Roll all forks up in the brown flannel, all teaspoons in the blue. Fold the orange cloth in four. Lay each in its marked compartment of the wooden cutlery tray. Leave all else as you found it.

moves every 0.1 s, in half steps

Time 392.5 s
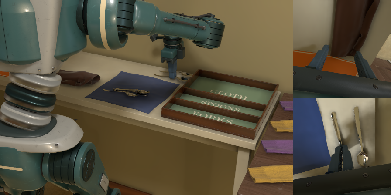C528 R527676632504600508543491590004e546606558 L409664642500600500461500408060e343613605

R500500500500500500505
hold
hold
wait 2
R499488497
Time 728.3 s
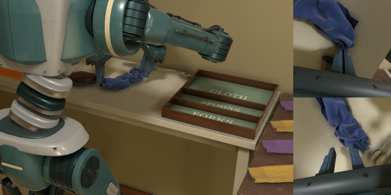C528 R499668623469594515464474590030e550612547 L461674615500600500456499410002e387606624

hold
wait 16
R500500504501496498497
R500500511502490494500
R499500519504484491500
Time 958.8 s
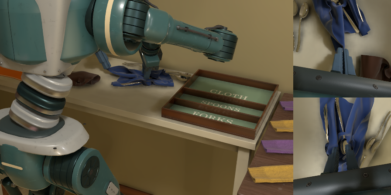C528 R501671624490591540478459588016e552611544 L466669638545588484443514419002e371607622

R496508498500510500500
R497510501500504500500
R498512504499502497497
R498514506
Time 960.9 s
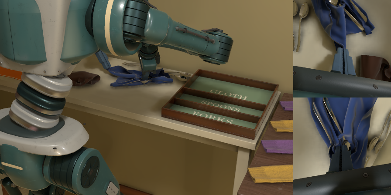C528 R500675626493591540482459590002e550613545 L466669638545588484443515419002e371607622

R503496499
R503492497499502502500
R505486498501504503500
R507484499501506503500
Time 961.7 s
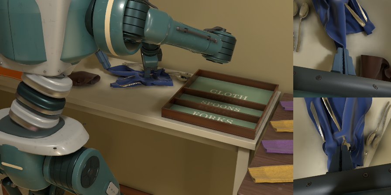C528 R502671625493591541487459590002e552611544 L466669638545588484443514419002e371607622

hold
hold
R505498498499506502500e504492500
R510496496501514503500
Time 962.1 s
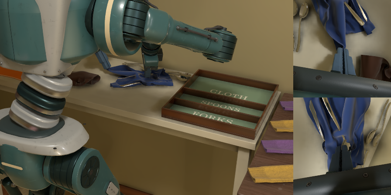C528 R503670625493591541491459591002e552611544 L466669638545588484443514419002e371608622

R518492494500524504500
R523490492500530506500
R525490491501532507500
R525490493501532507500
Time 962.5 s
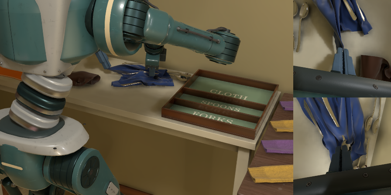C528 R507668623498591542513458590002e554611541 L466669638545588484443515419002e371608622

R519492495500526504500
R515494495499518502500
R510498497500510500500
hold
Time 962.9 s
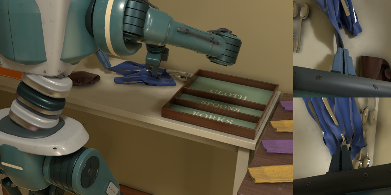C528 R509667623500591543524459588003e554611539 L466669638545588484443515419002e371608622

R504500500
hold
hold
R512500496500508500500
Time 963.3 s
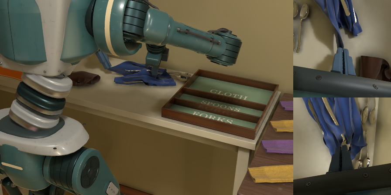C528 R509667623500591543524459588003e555611539 L466669638546588484443515419002e371608622

R521498491500514500500
R531496489500522500500
R538494487498526499500 L495502502501498503500
R538496487498524499500
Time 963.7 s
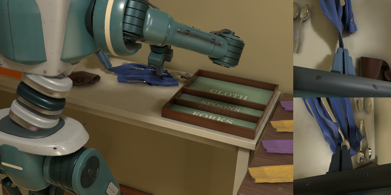C528 R514666620504591542536459584003e556611537 L467669638546587484443515419002e371608622

R532498489498518499500
R513498495500510500500
R503498497 L500500500
hold
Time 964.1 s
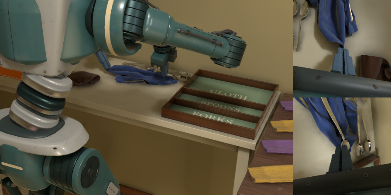C528 R518666619509591541544460580003e557611535 L466669639545588485443515419002e371607623

hold
hold
R507500499499502502500
R516498493499504502500
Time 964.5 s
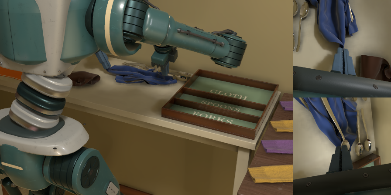C528 R519666619508591541545460580003e557611534 L466669638545588485443515419002e371607623

R524498488499506502500
R527498487501508503500
R524498488502506501500
R519498491500504500500
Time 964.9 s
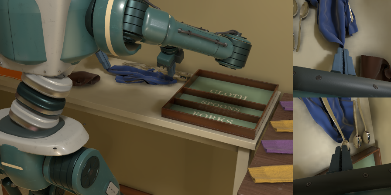C528 R525665616509591541549460578003e559609530 L466669638545588485443515419002e371607623

hold
R503500499
hold
hold
R511498494
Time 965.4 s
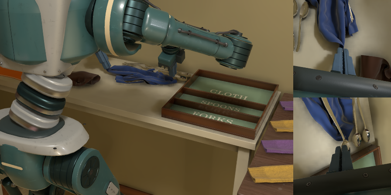C528 R525665616509591541549460577003e559609529 L466669638545588485443515419002e371607623

R522496489
R526494489
R524496488
R514498493
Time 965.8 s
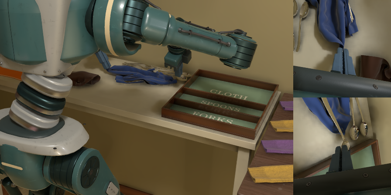C528 R531664613509591541549460577003e561607525 L466669638545588485443515419002e371607623

hold
hold
R503500510501502498500
R507500520503504499500
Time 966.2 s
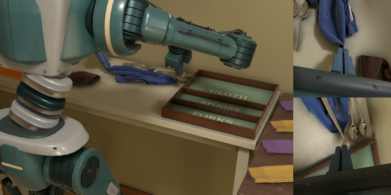C528 R531664614510591541550460577003e561607525 L466669638545588485443515419002e371607623

R510500534505506498500
R512502546508508497500
R514502551509508495500
R516502552509508495500e486504535
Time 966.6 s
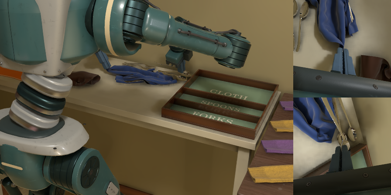C528 R534665624515588545553454571003e559609531 L466669638545588485443515419002e371607623

R513504547506508496500
R511506537506508496500
R509510532506508496500
R506516526504508495500
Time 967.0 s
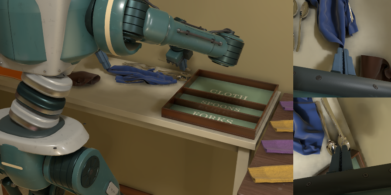C528 R537667633521586547556450566003e556611537 L466669638545588485443515419002e371607622

R504518517503506497500
R503516510503504497500
R500516504
R501516503
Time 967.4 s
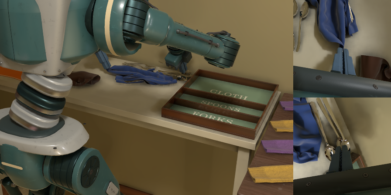C528 R537671635523585548557448564003e553613540 L466669638545588485443515419002e371607622

R502514501
R500512500
R500510500
R500506500
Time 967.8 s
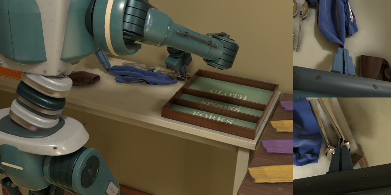C528 R537673635523585548557448564003e553614540 L466669638545588485443515419002e371607622

hold
hold
R500500500499500502510 L500502500501500503492
R499500502499500502506 L502504501502500505500
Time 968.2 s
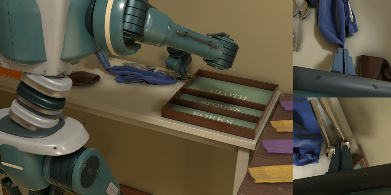C528 R537673635523585548557449564008e553614540 L466670638544589485443514419002e371607623

R501500503500500500500 L506508500503500508500
R499498502500500500504 L508510501504498510500
R500496500 L509512499505498513500
R499492497500500500506 L507512499507500514500
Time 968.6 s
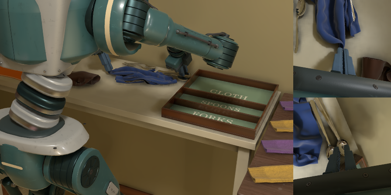C528 R537673635523585548557449564014e553614540 L467672638536593488443512419002e376607623

R496482490 L508512501507500514500
R492472484 L507510503508498512500
R492472484 L504508500505498509500
R495478487 L504506500504500506500
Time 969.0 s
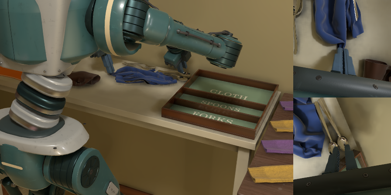C528 R536667632523585548557449564014e555612538 L469674639529596493442512419002e381606624

R497488492
R501498498500500500503
R500500500
hold
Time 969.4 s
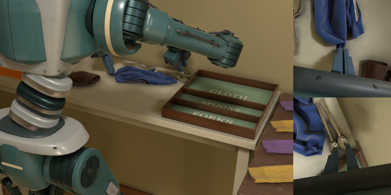C528 R535666631523585548557449564017e555612537 L469674639528596494442512420002e382606624

hold
hold
L500500500500500500510
R497500497498498499500 L500500500500500500509
R495500496496494500500
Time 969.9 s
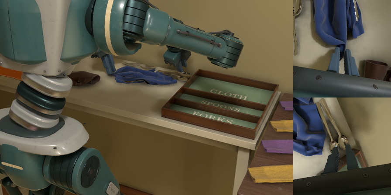C528 R535666631523585548556449565017e555612537 L469674639528596494442512420010e382606624

R493500495495492502503 L500498500500500500505
R492500493494492504500 L500496500
R489498489494490504500 L500494500500500500504
R487498488492488503500 L500494500
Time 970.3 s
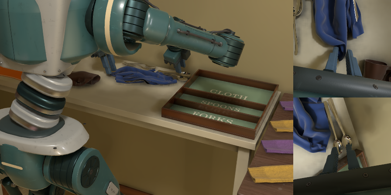C528 R533666629518587545553453571020e556611537 L469674639528596494442512420019e382606624

R487498488492486503500 L500492500
R486498488491486505500 L501484498
R484498487489484506503 L502476494
R485498485490484504500 L505472493e501480507
